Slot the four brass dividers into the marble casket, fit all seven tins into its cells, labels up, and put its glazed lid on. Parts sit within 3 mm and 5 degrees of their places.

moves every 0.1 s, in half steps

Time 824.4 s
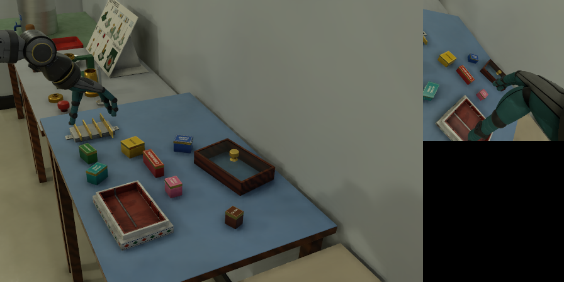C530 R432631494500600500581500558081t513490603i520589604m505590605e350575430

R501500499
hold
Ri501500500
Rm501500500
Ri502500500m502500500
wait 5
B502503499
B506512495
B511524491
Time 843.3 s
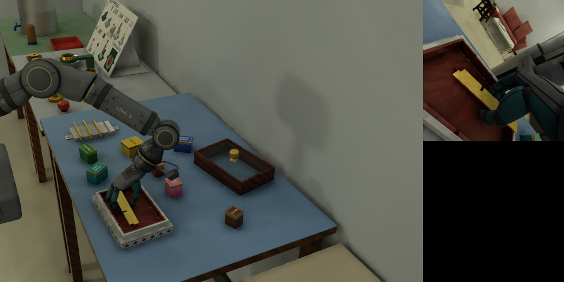C530 R449689486490599511412496453028t513520604i520560605m506561605e405611502

R504496502
R504492502
R506488500
R506486500
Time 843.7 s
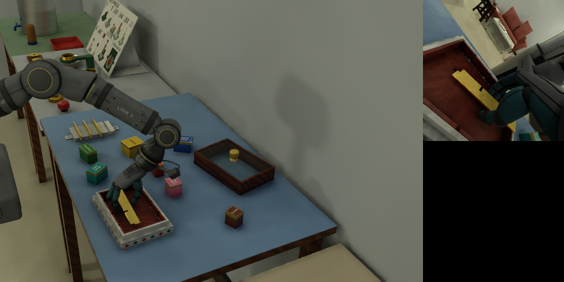C530 R450688486490599511412496453029t513519604i520560605m506561605e405611502

R508486500
R510486502
R511486503
R513488505
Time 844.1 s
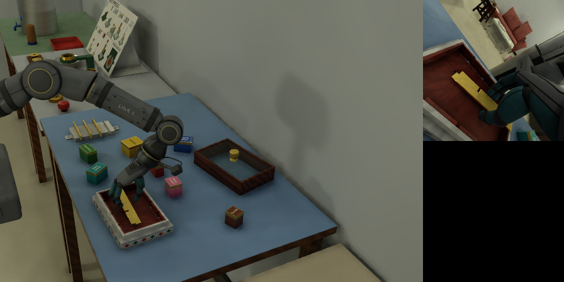C530 R451686486490599511412496453029t513519604i520560605m506561605e405612502

R510490505
hold
hold
hold
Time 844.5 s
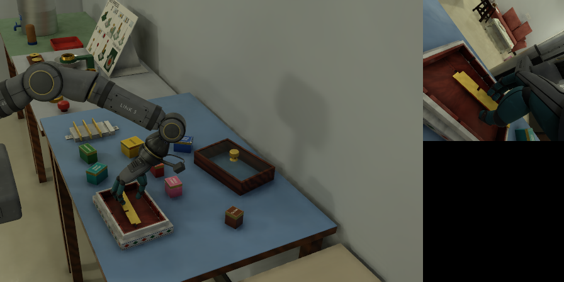C530 R453685487490599511412496453029t513519604i520560605m506561605e406613502

hold
R493500498497506497500
R486502497495512494500
R482506495490518492500
R482510495490518492500
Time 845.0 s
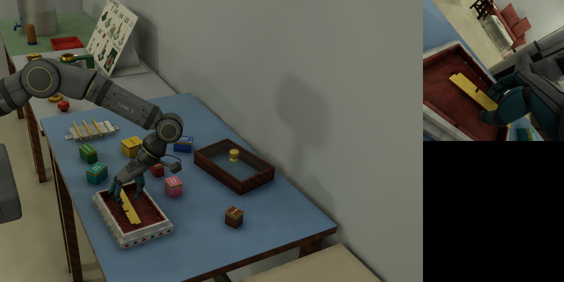C530 R451685487492599509410497457029t513519604i520560605m506561605e404610502

R487516495490518492500
R493518498490514492500
R497518500492514494500
R499516501493512495500
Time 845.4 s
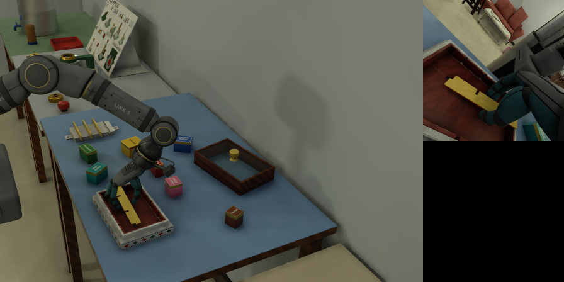C530 R450688486498600504406499466029t513519604i520560605m506561605e403609503

R500512500496516498500
R504506499499520499500
R507502499500524500500
R509500498500528500500
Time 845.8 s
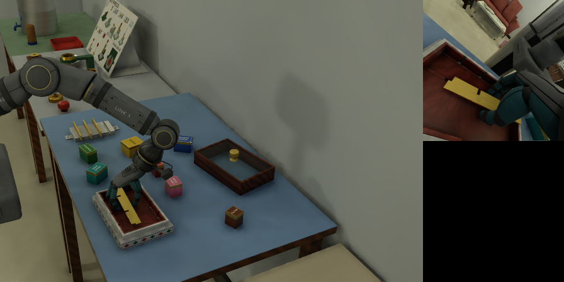C530 R450689486499600502403500475029t512519604i520560605m506561605e404611502

R508500500501528501500
R507500499501526501500
hold
R504500499500510500500
